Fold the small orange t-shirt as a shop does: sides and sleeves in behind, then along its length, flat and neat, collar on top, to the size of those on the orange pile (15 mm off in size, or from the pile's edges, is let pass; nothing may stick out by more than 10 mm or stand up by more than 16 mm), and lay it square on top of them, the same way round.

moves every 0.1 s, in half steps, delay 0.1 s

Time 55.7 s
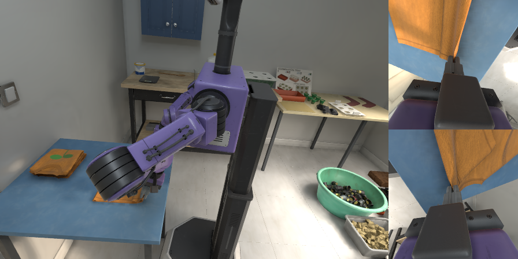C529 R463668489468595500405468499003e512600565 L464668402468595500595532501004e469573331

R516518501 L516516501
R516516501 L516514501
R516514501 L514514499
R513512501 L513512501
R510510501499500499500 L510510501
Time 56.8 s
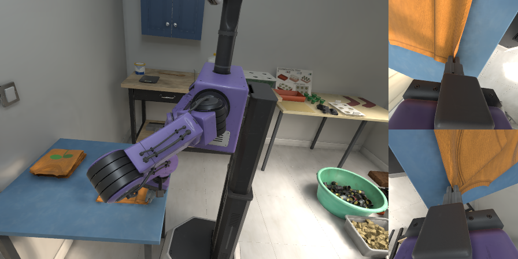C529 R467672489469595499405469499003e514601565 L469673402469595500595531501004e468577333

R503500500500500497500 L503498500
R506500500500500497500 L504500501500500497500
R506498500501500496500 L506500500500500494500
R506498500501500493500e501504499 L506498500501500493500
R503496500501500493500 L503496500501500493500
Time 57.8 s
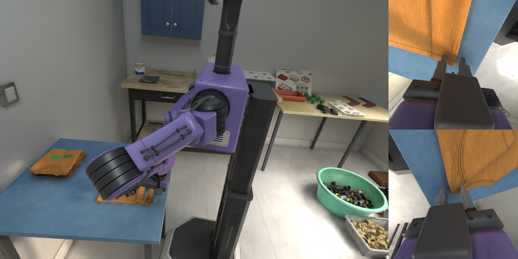C529 R469672489477597500403477499032e513601565 L470671402477597500597523501032e468575332

R503476500502500483500 L501476499500500482500
R500472500500500482500 L500470500500500482500
R499466499501498484500 L499466501501500484500
R493462499499498486500 L496462502502500486500e515478487
R486456498501500487500e477492495 L484456499501500487500e518476484
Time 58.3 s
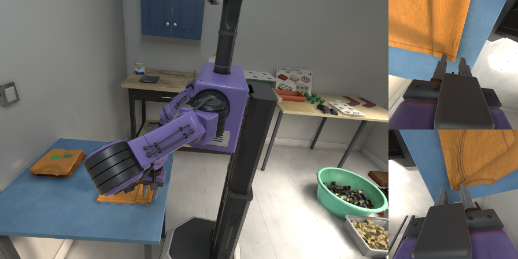C529 R469666489490599500401490498032e509599564 L470666402490599500599510502032e469569330

R473450497501500487500e470490492 L473450497501500487500
R460446496501500490500e463488488 L460446494499500489500
R452444494501500490500e458484487 L452444494500500492500
R449448494 L449448494500500494500
R449454494 L449454497
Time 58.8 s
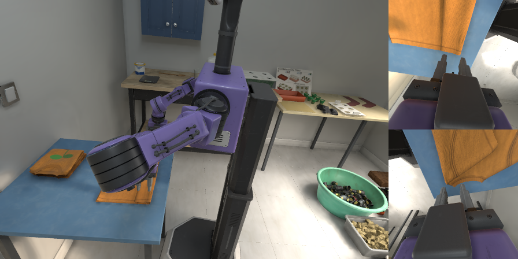C529 R462654488499600500400499498032e500595562 L463654402499600500600501502032e473562327

R450460495 L450462495
R450464495 L450464495
R449468494e471492482 L449468494
R446470494e471494479 L446470494
R446472494e471494479 L446474494
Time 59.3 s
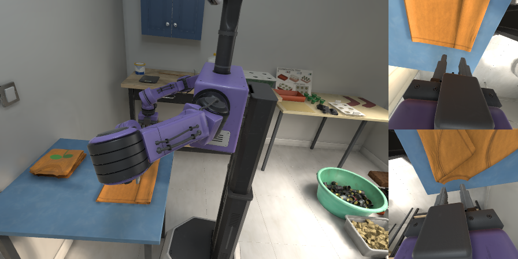C529 R450646487500600500400500498032e493593558 L452646401500600500600500502032e473557327

R446474494e471492479 L446476494
R449478494e471492479 L447478496
R449480494e473492479 L449480494
R450484495e475492480 L450484495
R453486495e478498477 L452486494
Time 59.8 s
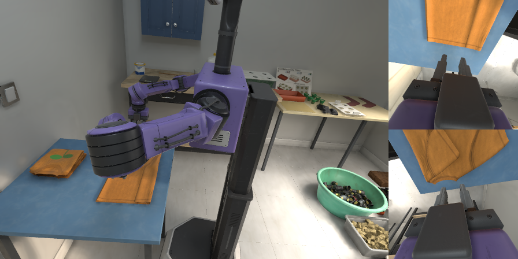C529 R439641486500600500400500498032e487591554 L440641400500600500600500502032e471555328

R457490496 L456488495
R460490496 L460490496
R464492498 L466492496
R471494496 L470494497
R483496498
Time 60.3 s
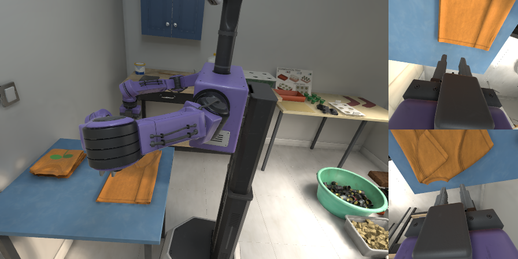C529 R429638486500600500400500498032e482590550 L431638399500600500600500502032e469554331

hold
hold
R500500500
L500500500
R499500499500500500495 L500500500500500500495
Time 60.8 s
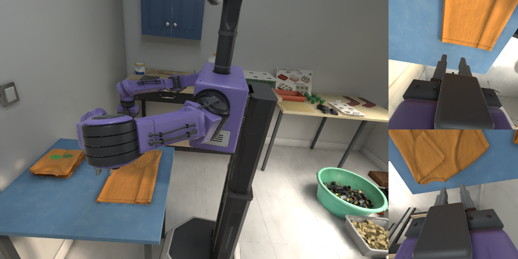C529 R428638486500600500400500498032e482590549 L429638399500600500600500502032e469554331

R491504495 L496506502
R481510488 L493512502
R471516484 L490520502
R465522479 L487524502
R459526477e481516458 L486528504
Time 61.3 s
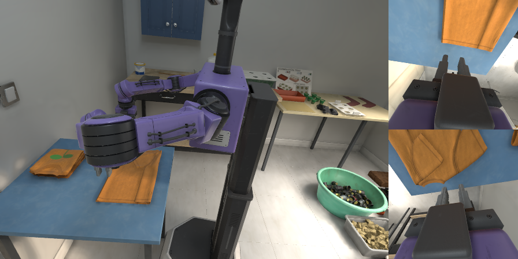C529 R424640484500600500400500498027e479591546 L428640400500600500600500502027e467555332

R456528474500500500500e481520453 L486532504e486518509
R453530471 L485534502
R452532470 L485538505
R452536470 L483538504
R453538471 L483540504
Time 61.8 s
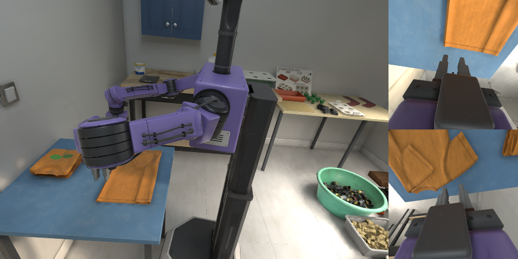C529 R414647478501600500400501498027e474594534 L425648400500600500600500502027e464558336

R456538474 L486540504
R461538475e487512445 L486540504
R463540478e490512448 L489542503
R466542480e492512449 L490542502
R472542483e493508454 L493542502
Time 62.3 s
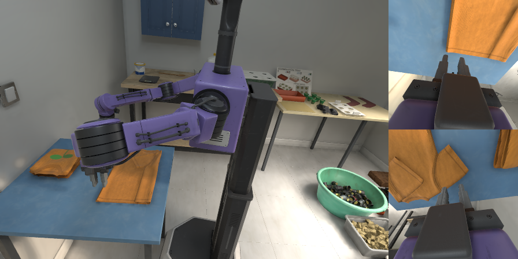C529 R405655473501600500400501498027e471596522 L421657401500600500600500502027e460562339

R477542484e495506458 L493538502
R481540488e497504462 L493536502
R484538491e498504466 L496536502
R487536494e498504469 L496534502
R490534493e499504472 L497530500
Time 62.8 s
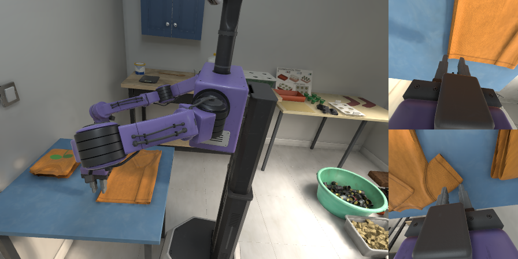C529 R400664470500600500400500498027e470597514 L420665402500600500600500502027e458566342

R493530493e499504475 L497526500
R494526495e500504479 L499524499
R496522496 L500520500
R499520499 L500516500
R499512499
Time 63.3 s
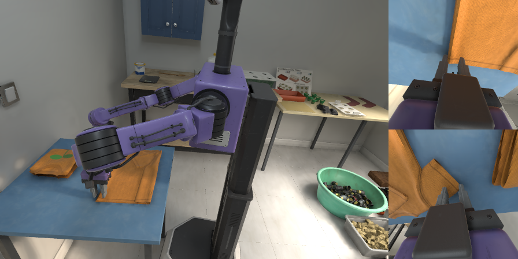C529 R398671469500600500400500498027e470597509 L420671402500600500600500502027e457568344

R500506500 L500504500
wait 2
L501502501
R500504500 L501504501
R500506500 L500506500
R500508500 L500506500
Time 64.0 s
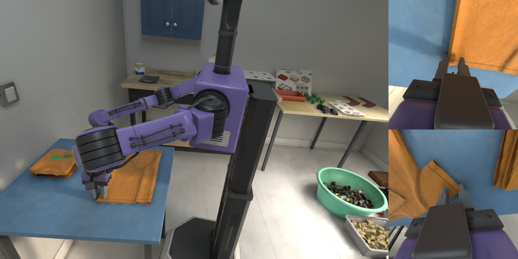C529 R398672469500600500400500498027e470597508 L420672402500600500600500502027e457569344

R500508500 L500506500
R500508500 L500506500
R500508500 L500506500
R500508500 L500506500
R500506500
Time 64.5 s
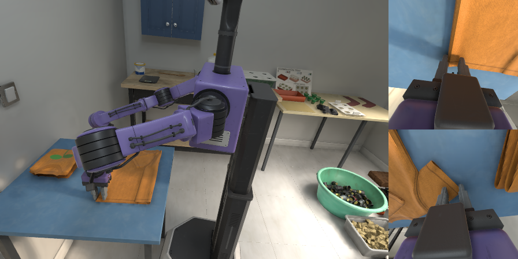C529 R398674469500600500400500498027e470598507 L420674402500600500600500502027e457569345

R500506500 L500502500
R501506501 L500502500
R501508501
R501508501 L500502500
L500502500
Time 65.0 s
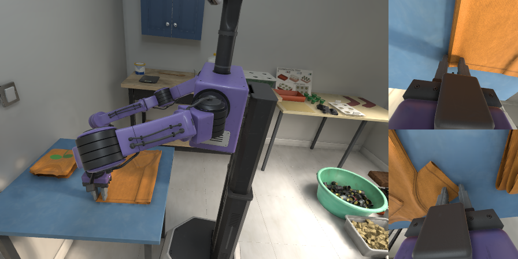C529 R398675469500600500400500498027e470598507 L420674402500600500600500502027e457570345

L500504500
hold
R500506500 L499504501
hold
hold
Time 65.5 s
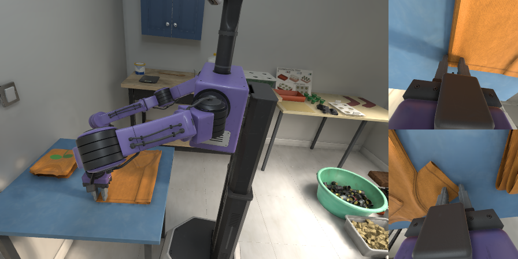C529 R398675469500600500400500498027e470598506 L420675402500600500600500502027e457570345

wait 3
L499504499
hold
hold
L500506500
hold
hold
R500508500499502499497 L499506499500500500497
hold
R500506500500500500497 L497504500500500500497
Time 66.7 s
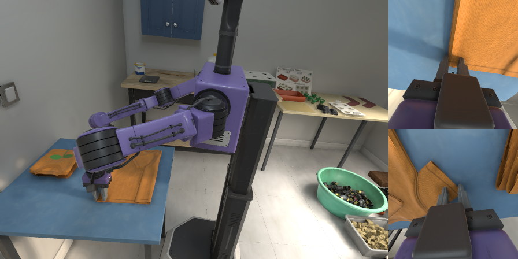C529 R398675469500600500400500498024e470598506 L420675402500600500600500502024e456570345

R500506500500500500500
R500508500500500500497 L497506500500500500497
hold
R500508500500500500497 L499506499500500500497
hold
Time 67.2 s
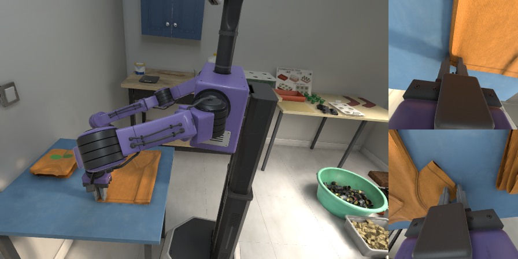C529 R399675469500600500400500498017e470598506 L420675402500600500600500502016e456570346

R499506501501500499497 L499506499500500500497
R499508501
R499508501500500500497 L499506499500500500497
hold
R500508503500500500497 L497504500500500500497
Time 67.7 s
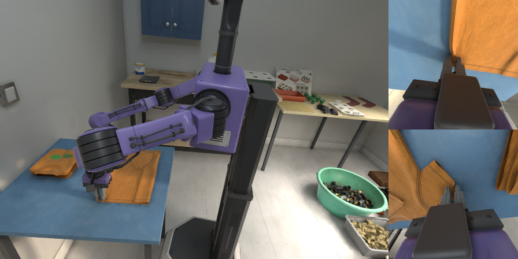C529 R398675469500600500400500498011e470597506 L420675402500600500600500501012e456570346

L497506500
R499508501501500499497 L497506500500500500497
hold
R499506501
hold
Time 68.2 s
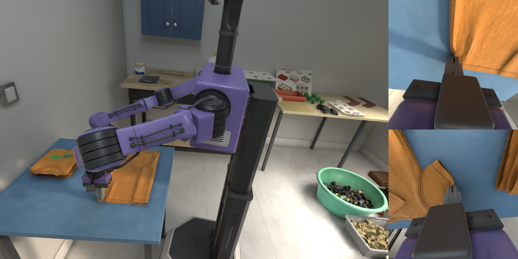C529 R398675469500600501400500498002e470597506 L420675402500600500600500501003e456570346

hold
hold
R499508501
hold
hold
R499506501
hold
hold
hold
R499508501
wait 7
R501502501499502501500 L499504499501500501500
R501496501 L499502499500500503500
R501490501499500504500 L500500500500500506500
R503484500500500506500 L500498500
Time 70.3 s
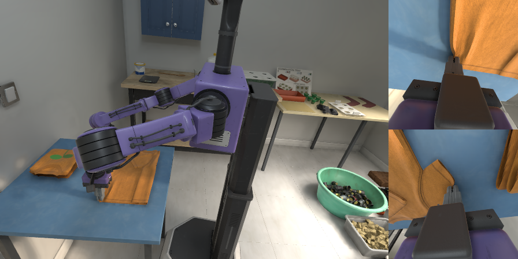C529 R399674469499600500400499498002e470598508 L420675402499600500600501501003e457570345

R504480501499500507500 L503496500500500506500
R506476500499500507500 L503494500500500506500
R507474501499500507500 L503492500499500507500
R510472501500500508500 L503492500500500508500
R513472501499500510500e509506541 L503492500500500508500
